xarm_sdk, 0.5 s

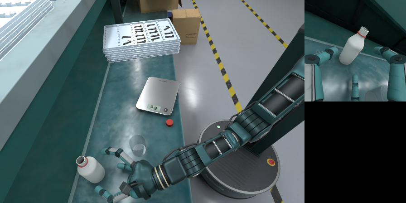R 698 -293 81, 44 -86 -26, -89 -46 0, 102, tips 0 -58 153, 52 30 152, -52 30 152. Camera 691 -82 584, -42 -47 -77, -71 70 -4
arm.set_servo_cartesian([698.5, -293.1, 81.5, -179.9, -74.8, -63.0])
arm.set_gripper_position(588)
arm.move_thumb(0.0, -57.8, 152.5)
arm.move_index(52.2, 30.1, 152.1)
arm.move_middle(-52.1, 30.1, 152.1)

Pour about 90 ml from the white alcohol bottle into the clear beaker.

arm.set_servo_cartesian([722.6, -343.0, 65.7, -178.7, -75.1, -64.2])
arm.set_gripper_position(537)
arm.move_thumb(0.0, -56.7, 152.6)
arm.move_index(46.1, 26.7, 152.1)
arm.move_middle(-45.9, 26.6, 152.0)
